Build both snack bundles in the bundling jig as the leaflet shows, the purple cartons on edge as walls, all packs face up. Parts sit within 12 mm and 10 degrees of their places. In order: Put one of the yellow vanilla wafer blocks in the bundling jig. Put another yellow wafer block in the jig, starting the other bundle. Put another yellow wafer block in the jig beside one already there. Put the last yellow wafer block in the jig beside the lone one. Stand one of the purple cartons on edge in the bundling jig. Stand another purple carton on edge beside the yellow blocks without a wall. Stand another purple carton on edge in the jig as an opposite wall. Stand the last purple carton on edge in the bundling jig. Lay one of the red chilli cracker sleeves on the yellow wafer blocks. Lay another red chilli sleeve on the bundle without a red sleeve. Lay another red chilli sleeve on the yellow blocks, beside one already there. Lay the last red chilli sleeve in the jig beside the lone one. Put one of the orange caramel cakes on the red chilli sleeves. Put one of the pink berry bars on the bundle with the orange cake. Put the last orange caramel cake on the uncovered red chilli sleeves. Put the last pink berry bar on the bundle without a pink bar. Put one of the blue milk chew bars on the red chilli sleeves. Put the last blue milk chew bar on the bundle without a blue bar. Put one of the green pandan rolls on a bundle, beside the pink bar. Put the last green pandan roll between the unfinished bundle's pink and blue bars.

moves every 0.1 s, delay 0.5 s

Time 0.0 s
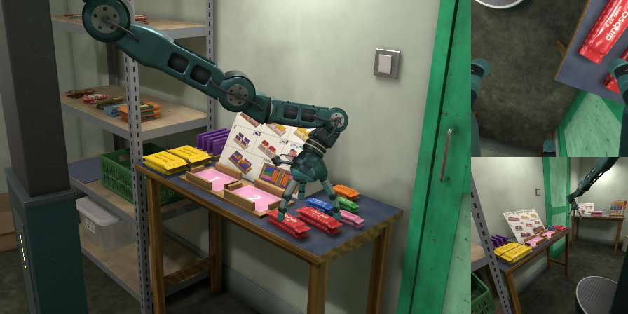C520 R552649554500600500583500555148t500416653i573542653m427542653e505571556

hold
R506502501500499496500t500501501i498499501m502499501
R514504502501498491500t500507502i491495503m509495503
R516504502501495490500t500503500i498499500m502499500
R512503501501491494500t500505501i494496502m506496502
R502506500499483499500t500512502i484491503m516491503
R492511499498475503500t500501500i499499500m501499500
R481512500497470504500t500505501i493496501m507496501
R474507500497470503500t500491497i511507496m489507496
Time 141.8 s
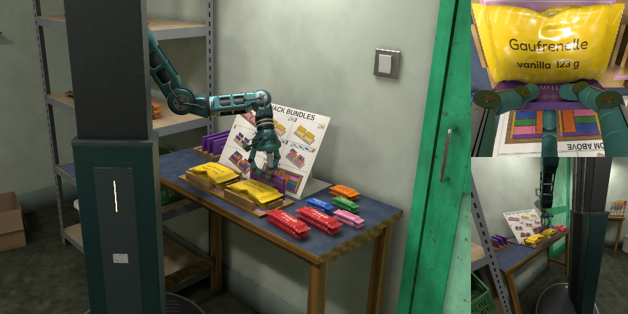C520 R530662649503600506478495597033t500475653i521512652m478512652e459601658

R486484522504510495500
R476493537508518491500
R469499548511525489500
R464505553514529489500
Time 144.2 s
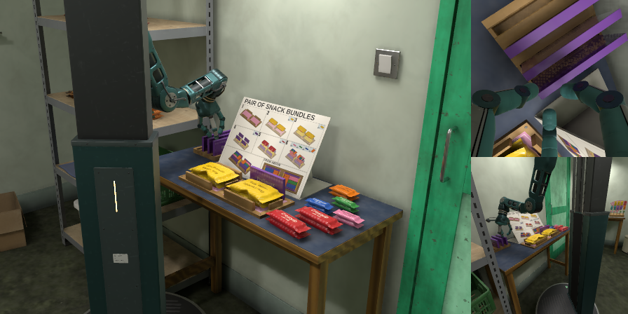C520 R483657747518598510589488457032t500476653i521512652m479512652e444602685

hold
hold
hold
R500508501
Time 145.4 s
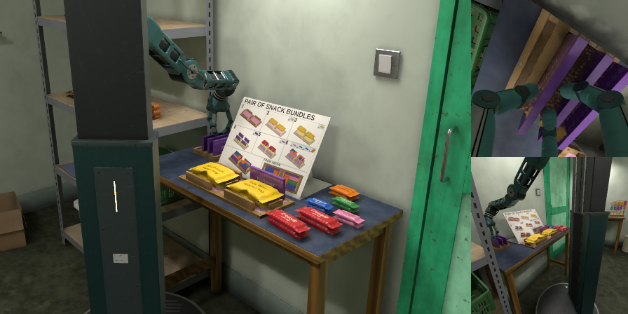C520 R485663765500600500568500426032t500476653i521512652m479512652e457584704

Rt500505500i496498500m504498500
Rt500505500i496498500m504498500
Rt500505500i496497500m504498500
Rt500505500i496497500m504497500
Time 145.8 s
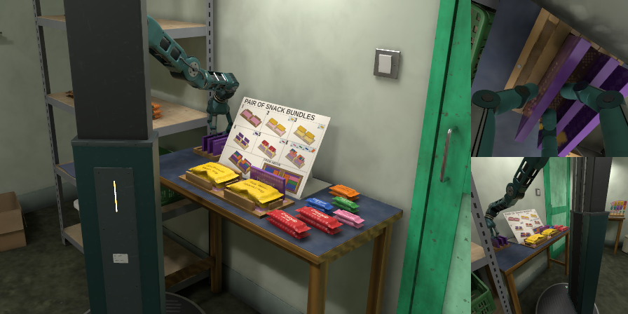C520 R485664765501600500568500426032t500476653i521512652m479512652e457583704

Rt500505500i496497500m504497500
Rt500502499i498499499m502499499
Rt500505497i494496496m506497496
Rt500506496i493496495m507496495
Rt500508497i493496497m507496497
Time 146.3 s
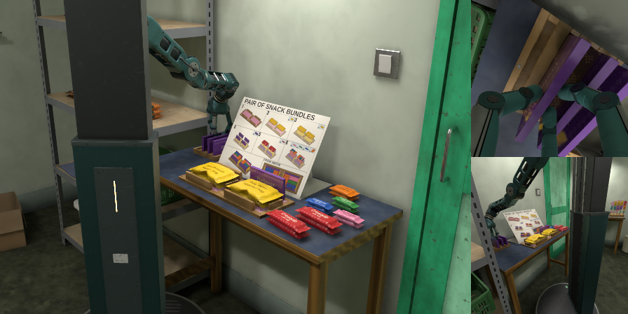C520 R485664765501600500568500426021t500482653i517510653m483510653e457583704

R500499500t500508497i495497498m505497498
R500496500m504497499
R500491500i496497498
R500482500
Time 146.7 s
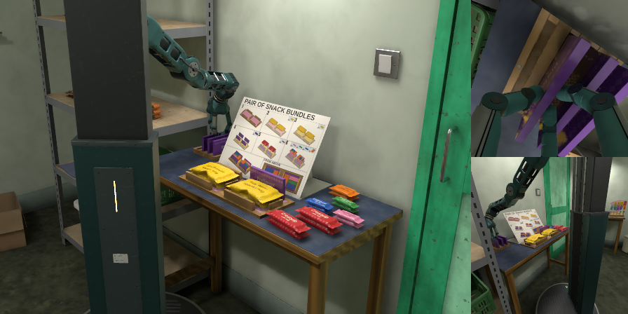C520 R485664765501600500568500426018t500482653i515508652m485508652e457583704

R500475500i494497497m506497497
R500481499
hold
hold
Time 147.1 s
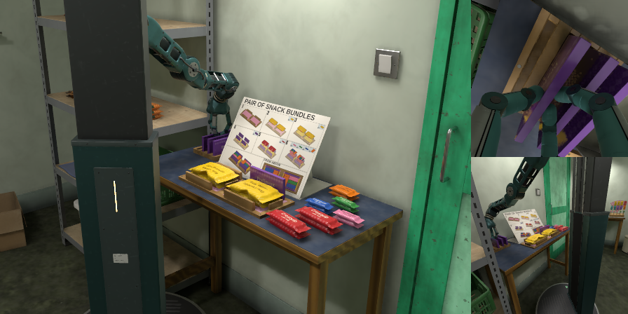C520 R485664765500600500568500426015t500483653i513507651m487508651e457584704

hold
hold
hold
R496493498500501501500
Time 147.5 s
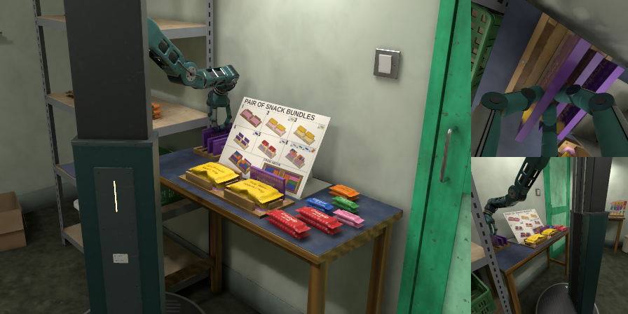C520 R485656765501600500568500426014t500483653i513507651m487507651e455587702

R492485494501504501500
R486478488502507500500
R479474481503511500500
R475472471503517501500
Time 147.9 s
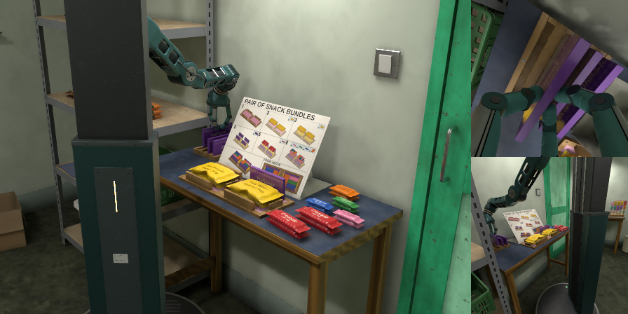C520 R485656765501600500568500426014t500483653i513507651m487507651e455587702

R474473462502522502500
R477478453499528503500
R482485445497533504500
R489491439496536504500
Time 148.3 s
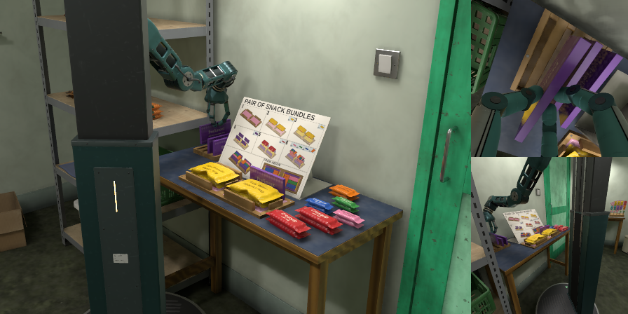C520 R481649762500600502562502422014t500483653i512507651m487507651e449596694

R495495437496537504500
R505501439496536503500
R518508442496534501500
R529514445496532499500
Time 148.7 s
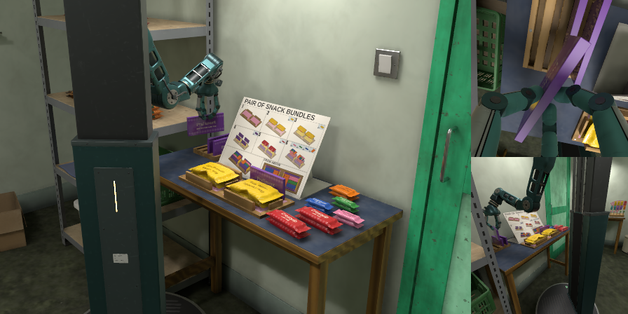C520 R472640748499600505538505408014t500482653i512507651m488507651e439605682

R537517449497530498500
R539518452498529497500
R538518453498527497500
R532516460498523498500
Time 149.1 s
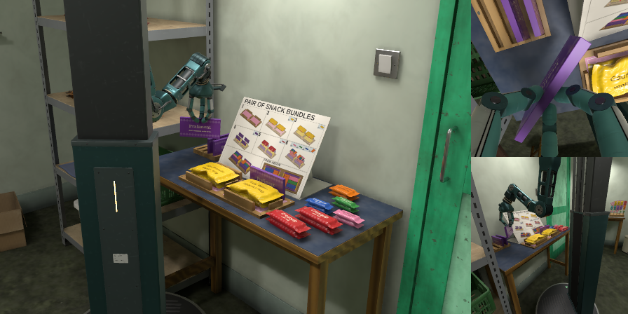C520 R470637723496600502488502401014t500482653i512507651m488507651e428611665

R524512469498517498500
R515507482499511498500
hold
R502501498
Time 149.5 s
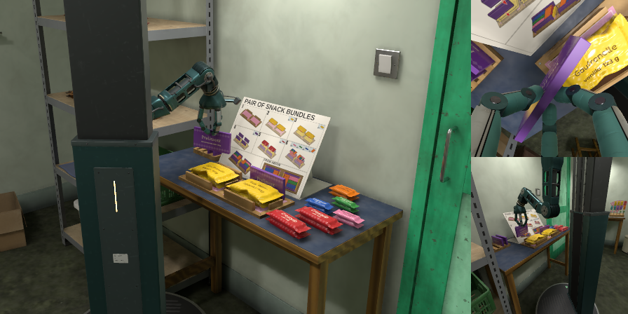C520 R485644700498600501443500418014t500482653i512507651m488507651e422612657

hold
hold
hold
R500504499502500499500
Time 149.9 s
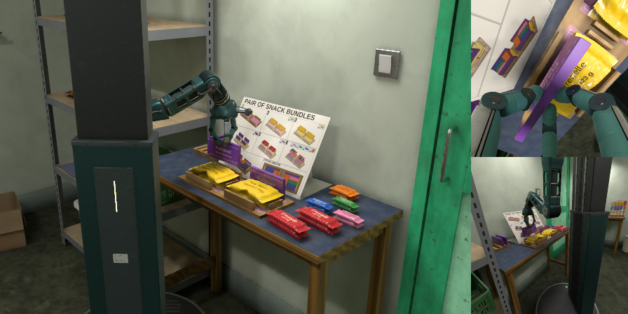C520 R494649689500600500426500432014t500482653i512507651m488507651e422612656

R500508498505501498500
R499512498
R499514499
R499515500501500500500
R500515500
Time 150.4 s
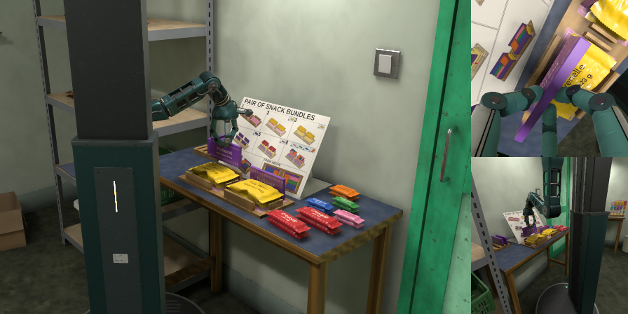C520 R494649689500600500426500432014t500482653i512507651m488507651e421612656

R501514500
R500514500
R500514500
R500513501
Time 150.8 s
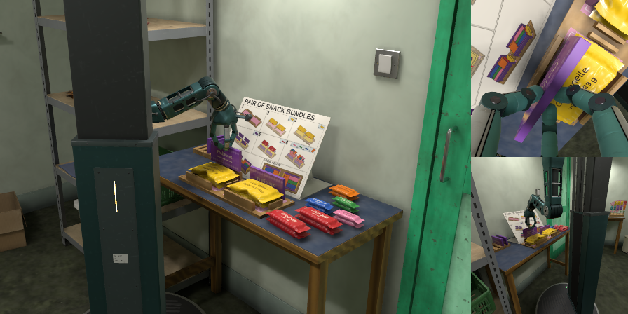C520 R494654688502600504426504433014t500482653i512507651m488507651e418612655

R500508500
hold
hold
hold
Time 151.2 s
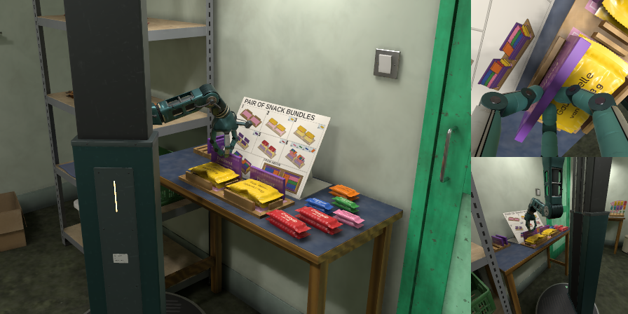C520 R494659688502600505426505433014t500482653i512507651m488507651e418612655

Rt500504498i498499499m502498499
R500499500t500501500i499500500m501500500
Rt500499500i501501500m499501500
Rt500499500i502501500m498501500
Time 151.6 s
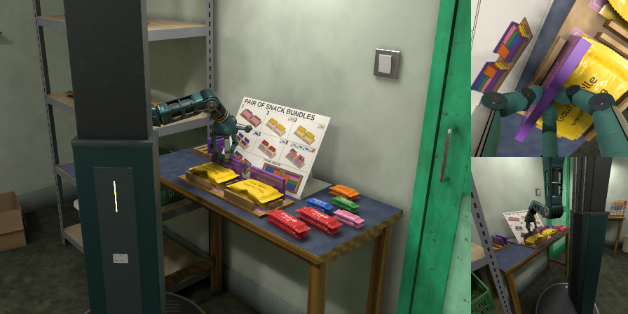C520 R494663688502600505426505433014t500482653i512507651m488507651e417612655

Rt500498500i502501500m498501500
Rt500498499i503502500m497502500
Rt500493499i507504500m493504500
Rt500495499i507504501m493504501
hold
Rt500501500i502501501m498501501
R500492500
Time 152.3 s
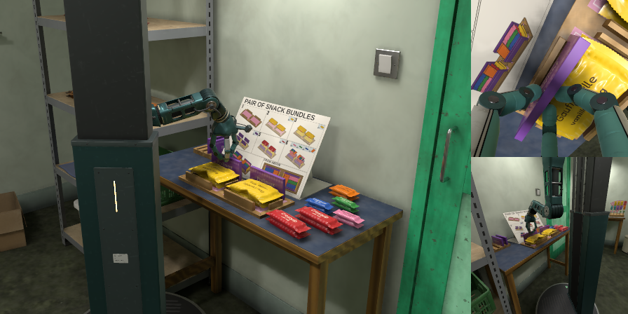C520 R494662688502600505426505433020t500479653i514508651m485509651e417612655

R500482501
R498478507499496500500
R494481516499490499500
R490488531499482498500
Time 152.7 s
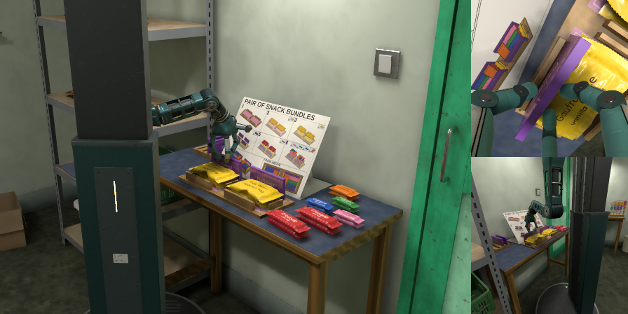C520 R494662688502600505426505433033t500474652i521512652m479512652e417612655

R486493545498474498500
R483496555497468497500
R481496559497465497500
R480496560497464497500
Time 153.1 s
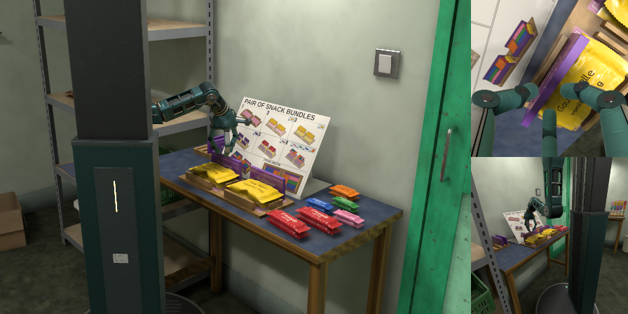C520 R493655691502600504430505429032t500476652i521512652m479512652e419612655

R481496559497464498500
R486498558497464499500
R494501556497464500500
R506505553498465502500
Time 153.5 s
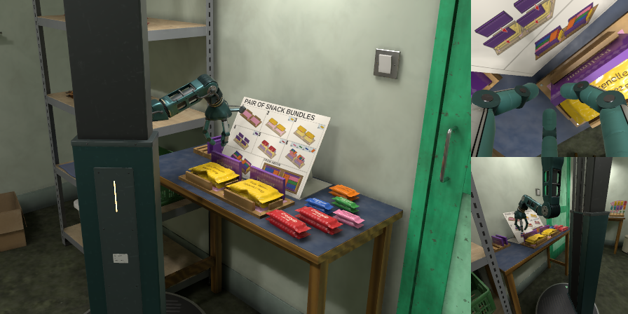C520 R488653709505600502460504408032t500476652i521512652m479512652e422612658

R516508550498465504500
R522509543499469505500
R522508535500473505500
R518506524501481504500
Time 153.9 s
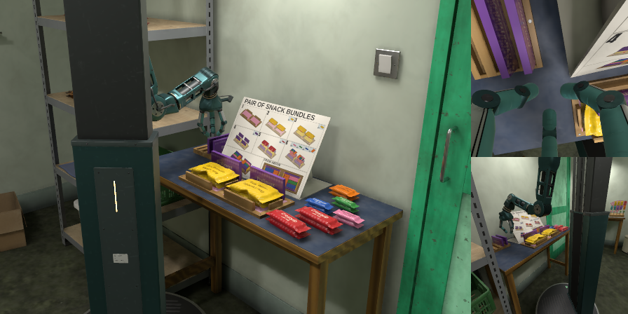C520 R480652736508600499517498401032t500476652i521512652m479512652e434609673

R512503515501487502500
R506502506501494501500
R502500502
R500500500
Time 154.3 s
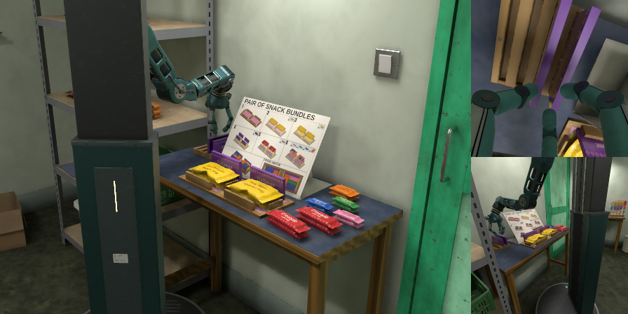C520 R488656754502600499558498419032t500476652i521512652m479512652e452596692

hold
hold
R500506500
R500513501
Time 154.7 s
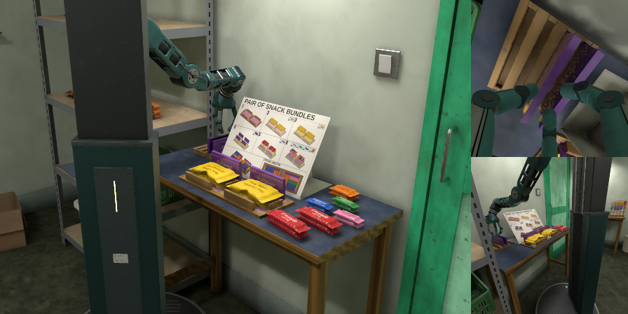C520 R491657758500600500567500426032t500476652i521512652m479512652e458588698

R500518501
R500518501
R500514500
hold
hold
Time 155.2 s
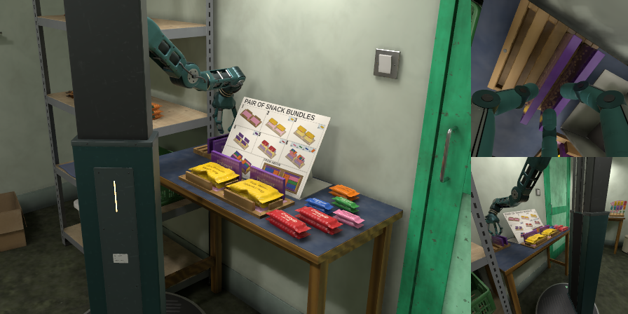C520 R491657758500600500567500426032t500476652i521512652m479512652e458588698

hold
Rt500501500m501499500
Rt500505500i495497500m506497500
Ri492495500m504497500
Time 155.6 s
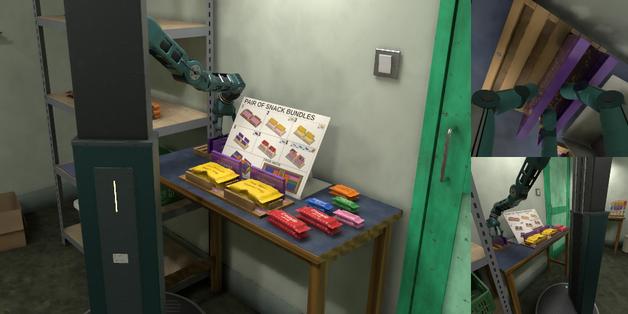C520 R491664759500600500567500426032t500476652i521512652m479512652e460585701

Rt500505500i496498500m505497500
Rt500505500i496498500m505497500
Rt500505500i497498500
Rt500502498i496498498m503498498
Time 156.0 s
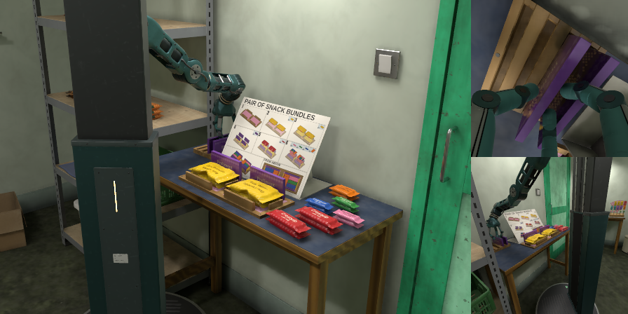C520 R491664759500600500567500426029t500477652i520512652m480511653e460585700

Rt500505497i492496496m507496496
hold
Rt500507497
Ri496497498m504497498
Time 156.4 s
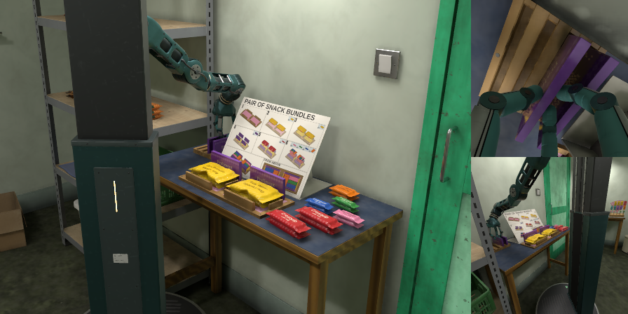C520 R491664759500600500567500426019t500482653i515509653m485509653e460585700

R500497500m503497498
R500494500m503497498
R500485500
R500475500i497497498m503497498
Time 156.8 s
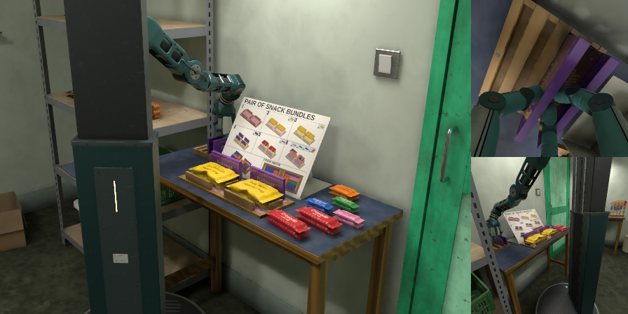C520 R491665759500600500567500426014t500482652i512507651m488507651e460585700

R500477500i497497498m503497498
Ri497496498m502497498
Ri497496498m502496498
R500500500i497496499m502496499
Ri497496499m502496499
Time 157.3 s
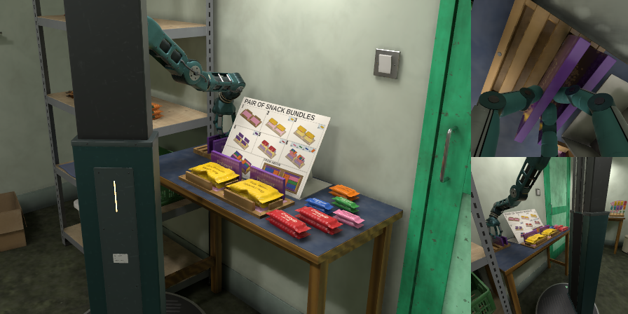C520 R491660759500600500567500426014t500482652i512507651m488507651e458587699

Ri497496498m502496498
R497494498i497496498m502496498
R493487495501502500500i498496498m502496498
R486481487502506501500i498496498m501496499
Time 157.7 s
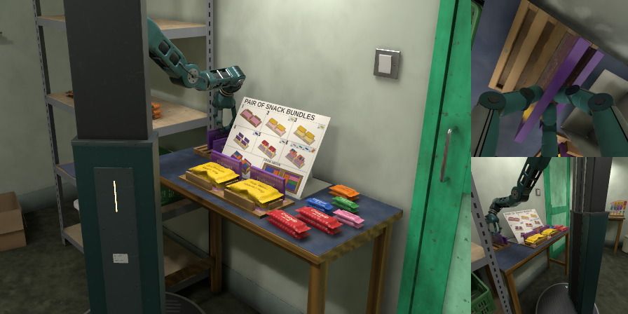C520 R491656759500600500567500426014t500482652i512507651m488507651e458588698

R478476479503510502500i498495498m501496499
R472473469503513502500i498495498m501496499
R468473459502518503500t500508497i498495499m501495499
R467476450500523504500i498495499m501495499
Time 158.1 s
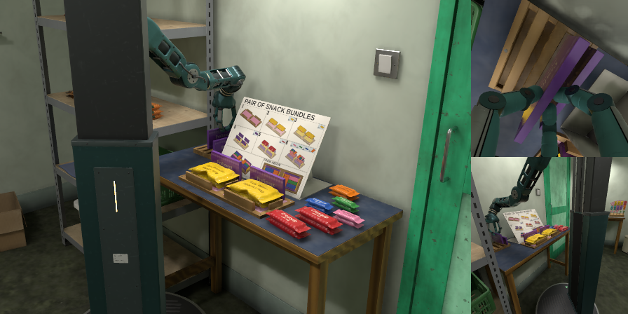C520 R490654758500600500567500426014t500482652i512507651m488507651e456590696

R471482443498527504500i498495498m501495499
R478488438496530504500i498495498m501495499
R484493435495532503500i498495498m501495499
R490497435496533501500i499495498m501495498
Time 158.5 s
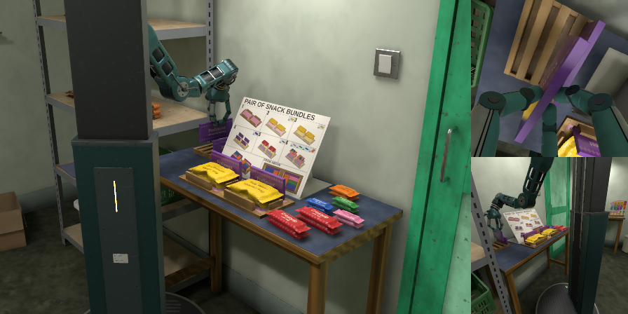C520 R481644748498600505555505417014t500482652i512507651m488507651e445603683

R496502434496534500500i499495498m501495498
R501507434496535499500i499495498m501495498
R505513434496535498500i498495499m501496499
R507518436497534498500i498495499m501496499
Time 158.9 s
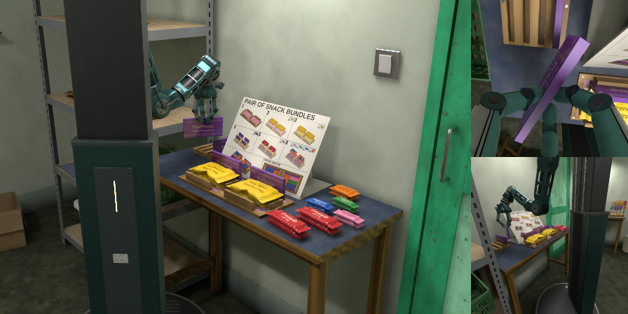C520 R470637725495600504519505402014t500482652i512507652m488507652e429611665

R508522438498533498500i498495499m501496499
R507521446498529498500i498495498m501495499
R504517458498523499500i498495498m501495499
R503511473498515499500i498495498m501495499
